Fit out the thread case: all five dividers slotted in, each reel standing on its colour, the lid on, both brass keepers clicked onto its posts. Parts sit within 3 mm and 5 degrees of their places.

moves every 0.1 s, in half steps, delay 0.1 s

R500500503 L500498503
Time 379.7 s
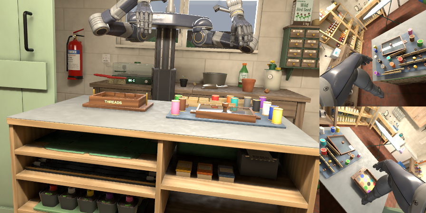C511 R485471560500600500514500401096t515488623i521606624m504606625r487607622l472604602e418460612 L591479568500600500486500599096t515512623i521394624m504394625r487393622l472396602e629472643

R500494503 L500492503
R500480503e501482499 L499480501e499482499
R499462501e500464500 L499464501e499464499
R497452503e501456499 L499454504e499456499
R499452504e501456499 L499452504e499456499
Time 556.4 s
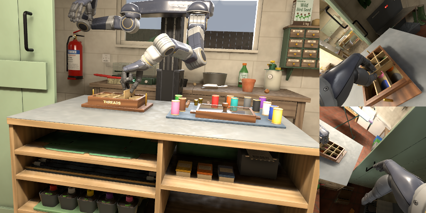C511 R400458604500600500463500407096t515488623i521606624m504606625r487607622l472604602e380449687 L471533524485599504595516473000t515460623i522447625m507448625r490457556l478458551e544498574

L503502506
L503502506
hold
hold
hold
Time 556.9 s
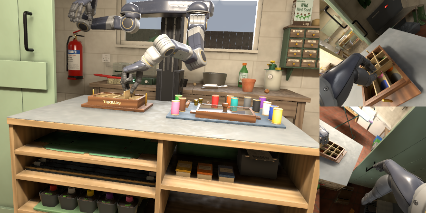C511 R400458604500600500463500407096t515488623i521606624m504606625r487607622l472604602e380449687 L471534524485599504595516473000t515460623i522447625m507448625r490457556l478458551e544499574

hold
L503506500
L503514500
L501512501500502500500
L501506501
L503502500
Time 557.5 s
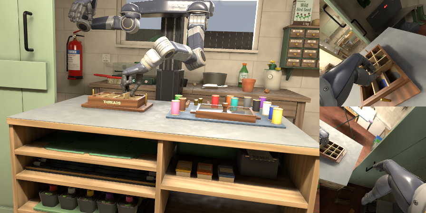C511 R400458604500600500463500407096t515488623i521606624m504606625r487607622l472604602e380449687 L471537524485599505595515472000t515460623i522447625m507448625r490457556l478458551e544499574

L506500500
hold
L507498501
hold
L506500500t501468483i497518491m498519488
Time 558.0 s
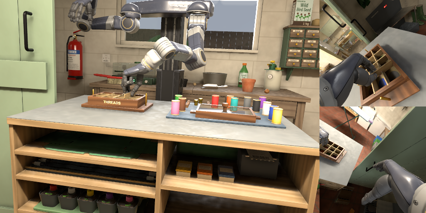C511 R400458604500600500463500407096t515488623i521606624m504606625r487607622l472604602e380449687 L472537524485599505595515472000t515460623i522447625m507448625r490457556l478458551e544499574

L501500501
Li496516492
L497498503i495511495
Li495508496m499518488
L497500503
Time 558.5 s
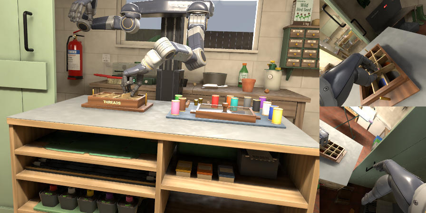C511 R400458604500600500463500407096t515488623i521606624m504606625r487607622l472604602e380449687 L471537524485599505595515472000t514460623i525448625m506448625r490457556l478458551e544499574

L499500501t503468483i495513494
L500500500
Lt504468483i495515493m499518489
L504500499i496517492
L506502497
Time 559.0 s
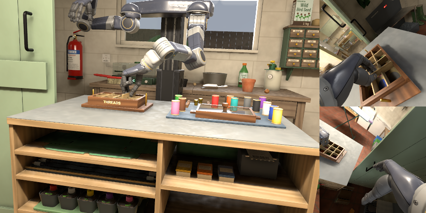C511 R400458604500600500463500407096t515488623i521606624m504606625r487607622l472604602e380449687 L471537524485599505595515472000t515460623i526448625m507448625r490457556l478458551e543499574

L506502500m498519488
Li494511495
L504504504
L503504506
L503506503i494514494
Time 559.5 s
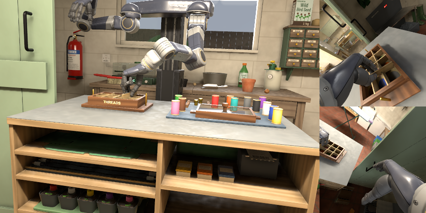C511 R400458604500600500463500407096t515488623i521606624m504606625r487607622l472604602e380449687 L471537524485599504595516472000t514460623i526448625m506448625r490457556l478458551e544499574

L503508503
L503510503t504468483i495515493
L503514500i496516492
hold
hold
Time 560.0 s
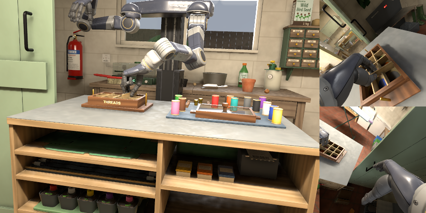C511 R400457604500600500463500407096t515488623i521606624m504606625r487607622l472604602e380449687 L471537524485599504595516472000t514460623i524448625m506448625r490457556l478458551e543499574

hold
L503508500
L504502501
L501496501
L501492501
L503490503
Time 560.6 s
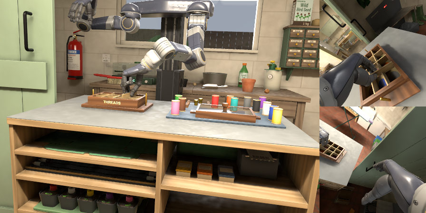C511 R400458603500600500463500407096t515488623i521606624m504606625r487607622l472604602e380449687 L471537524486599505595515472000t514460623i524448625m506448625r490457556l478458551e543499574

L504492501
hold
hold
L500498503500492500500t506468483
L499498504503484500500
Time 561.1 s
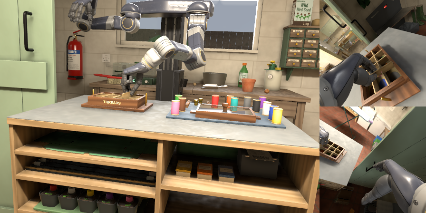C511 R400458604500600500463500407096t515488623i521606624m504606625r487607622l472604602e380449687 L471536524485599504595515474000t514460623i524448625m506448625r490457556l478458551e544499575

L499498504
hold
hold
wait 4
L504500501
L503502500
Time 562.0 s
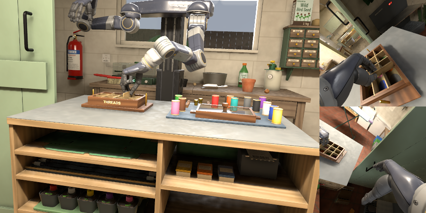C511 R400458604500600500463500407096t515488623i521606624m504606625r487607622l472604602e380449687 L470536524485599505597516479000t515460623i524448625m506448625r490457556l478458551e544500576

L501504501
L501504501
L504504501
L507500501
L507498501500498500500
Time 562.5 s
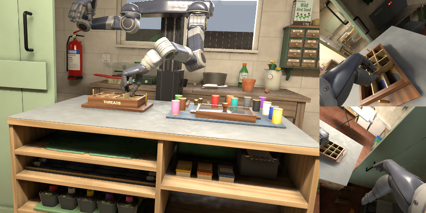C511 R400458604500600500463500407096t515488623i521606624m504606625r487607622l472604602e380449687 L471537524485599505597516479000t515460623i524448625m506448625r490457556l478458551e544501576

L506498500
L506500500
L507500501
L504500501
L500498503
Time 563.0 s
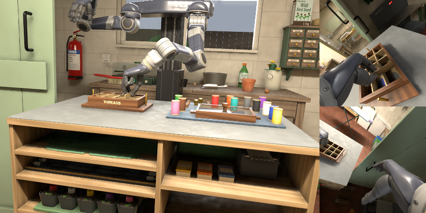C511 R400458604500600500463500407096t515488623i521606624m504606625r487607622l472604602e380449687 L472537524485599505597516480000t515460623i524448625m506448625r490457556l478458551e545501576

L497498503
L497500503
L497500503
L497498503
L499500501
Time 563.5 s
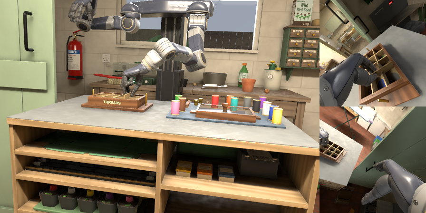C511 R400458604500600500463500407096t515488623i521606624m504606625r487607622l472604602e380449687 L471537524485599505597515480000t515460623i524448625m506448625r490457556l478458551e544501576

L500500500
L503500500
hold
L504500501
L504500504
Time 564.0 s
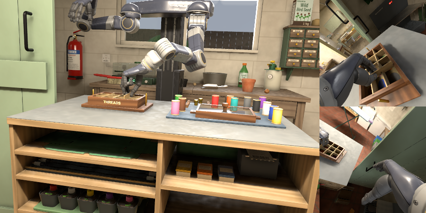C511 R400458604500600500463500407096t515488623i521606624m504606625r487607622l472604602e380449687 L471537524485599505597515480000t515460623i524447625m506448625r490457556l478458551e544501576

Lt507468483i496517491m498520487
L504502504
L503504503
L503504503i498520490
L503506503
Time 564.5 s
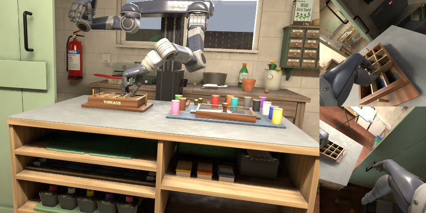C511 R400458604500600500463500407096t515488623i521606624m504606625r487607622l472604602e380449687 L471538524485599505597516480000t515460623i520448625m506448625r490457556l478458551e545501576

L503508503t506468483i498519491
Li496516492
hold
Lt505467483i495514493
Li492511495
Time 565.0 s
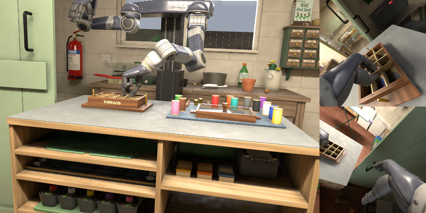C511 R400458604500600500463500407096t515488623i521606624m504606625r487607622l472604602e380449687 L471538523485599505597516480000t516461624i528449625m506449624r490457556l478458551e544501576

hold
L504498504i494515493
L503492503i496517492
L503486503i497519491
L503482503i499520490
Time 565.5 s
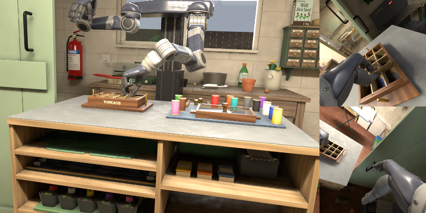C511 R400458604500600500463500407096t515488623i521606624m504606625r487607622l472604602e380449687 L471538524485599505597515480000t515461623i521448625m506448625r490457556l478458551e544501576

L503486503i497517492
Lt505466482i495514493
Li496516492
Li498519490m498517488
Li499521489
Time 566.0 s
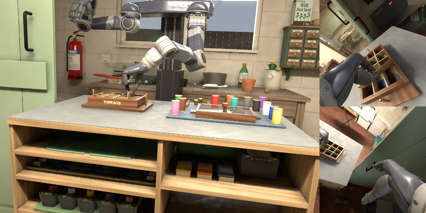C511 R400458604500600500463500407096t515488623i521606624m504606625r487607622l472604602e380449687 L471536524485599505597515480000t516461624i521447625m506450624r490457556l478458551e545501576

L499492504491504497500t504466482i497517491e506496494
L497484506482508493500t503466482i496516492m498517489
R503498503 L497480506480508492500
L496482504483506492500
L497490503489504494500t502466482i494512495
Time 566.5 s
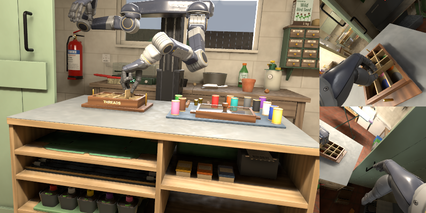C511 R400458604500600500463500407096t515488623i521606624m504606625r487607622l472604602e380449687 L470533524490599494596508474000t518462624i527449625m506450624r490457556l478458551e546500575

Li494510496
L504506501i494512495
L504512501i495515492m498517489
L503510500
L501506499
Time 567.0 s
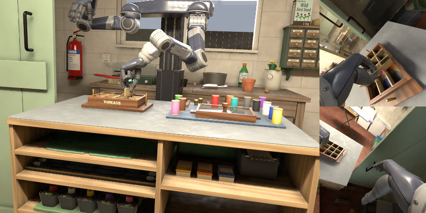C511 R400458604500600500463500407096t515488623i521606624m504606625r487607622l472604602e380449687 L470533524492599491596505472000t518461624i527448625m506450624r490457556l478458551e546501575

Lt501466482i493512495
hold
L503500500
L503500500i496518492
L501502501t501468483i496519491
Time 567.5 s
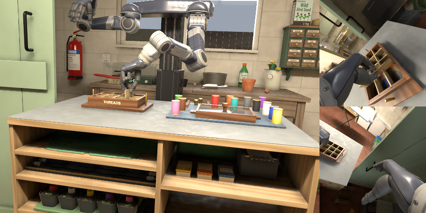C511 R400458604500600500463500407096t515488623i521606624m504606625r487607622l472604602e380449687 L470534524492599491596505472000t517460623i523446626m506449624r490457556l478458551e546501575

L503502503i497521489
hold
Lt500468483i496518491
hold
hold
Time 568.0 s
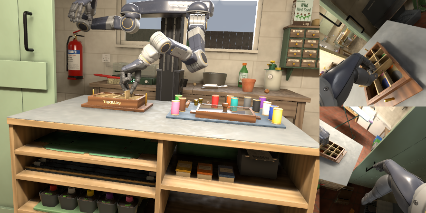C511 R400458604500600500463500407096t515488623i521606624m504606625r487607622l472604602e380449687 L470535524492599491596505472000t518460623i523447625m506449624r490457556l478458551e546501576

hold
L503500500504506504500
L504502499507510510500
L506502497507512510500
L507502499506510508500t499468483m498517489
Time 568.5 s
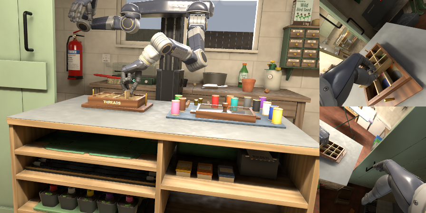C511 R400458604500600500463500407096t515488623i521606624m504606625r487607622l472604602e380449687 L470535524487599495594510468000t518460623i523447625m506449624r490457556l478458551e545500575

L506500500506506506500
hold
hold
hold
Lt498468483
hold
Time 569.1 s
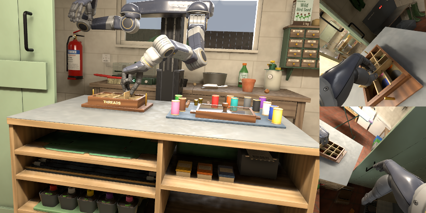C511 R400458604500600500463500407096t515488623i521606624m504606625r487607622l472604602e380449687 L471535523484599498593514465000t517460623i523447625m506449624r490457556l478458551e545499574

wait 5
L503500500t497468483m498516489
L501502501499498501500
L501504501
L503506500
L506504500
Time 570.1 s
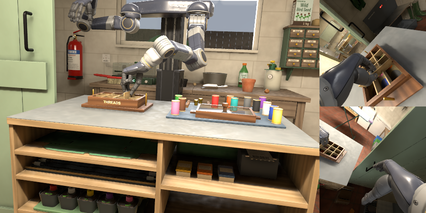C511 R400458604500600500463500407096t515488623i521606624m504606625r487607622l472604602e380449687 L471536524484599498593515466000t517460623i523447625m507449624r490457556l478458551e545499575

hold
L507500499
hold
L508498500t496468483
hold
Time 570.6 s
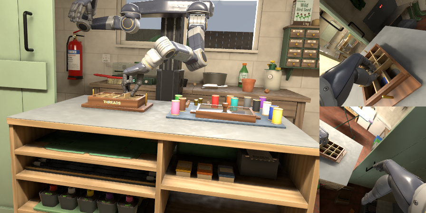C511 R400458604500600500463500407096t515488623i521606624m504606625r487607622l472604602e380449687 L472537523484599498593515466000t517460623i523447625m507449624r490457556l478458551e545500575

L504500501
L499500501
L497500503
L497498503
L496498501
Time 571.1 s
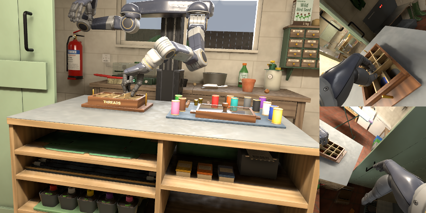C511 R400458604500600500463500407096t515488623i521606624m504606625r487607622l472604602e380449687 L471537523484599498593515466000t516460623i523447625m507449624r490457556l478458551e545500575

L496500501
hold
L503500500
hold
L506500500
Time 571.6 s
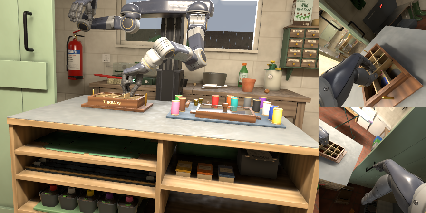C511 R400458604500600500463500407096t515488623i521606624m504606625r487607622l472604602e380449687 L471537523484599498593514466000t516460623i523447625m507449624r490457556l478458551e545499575

hold
L504500504
L504502507t495468483m498517490
hold
L503502503
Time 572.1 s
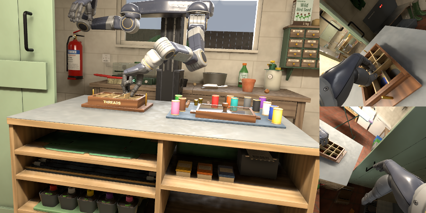C511 R400458604500600500463500407096t515488623i521606624m504606625r487607622l472604602e380449687 L471537523484599497593515466000t516460623i523447625m506449624r490457556l478458551e545500575

L503504500
L503506500
L503506500
hold
hold
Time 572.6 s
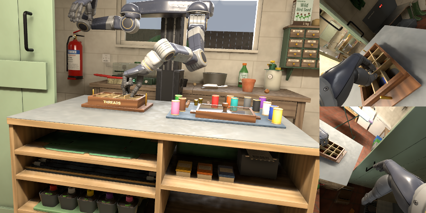C511 R400458604500600500463500407096t515488623i521606624m504606625r487607622l472604602e380449687 L471539523484599498593515466000t516460623i523447625m506449624r490457556l478458551e545500575

hold
L501498499501500499500
L501496499504500499500
L503494500504500499500
L501494501504500499500t495469483m499516490
L501500501
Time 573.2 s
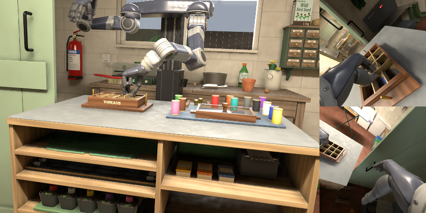C511 R400458603500600500463500407096t515488623i521606624m504606625r487607622l472604602e380449687 L471538523485599501593514466000t516460623i523447625m506449624r490457556l478458551e544499574

L501506501
L501510501
L501510501
L503510500
L501512499
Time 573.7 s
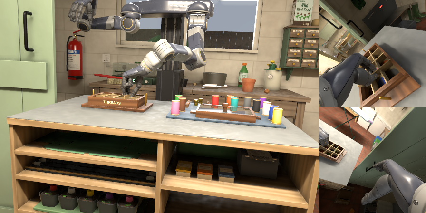C511 R401457604500600500463500407096t515488623i521606624m504606625r487607622l472604602e380449687 L471539524485599500593515466000t516460623i523447625m506449624r490457556l478458551e544499574

hold
L503512500
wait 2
L503504500t494469483m499515491
L503498500
L501492499
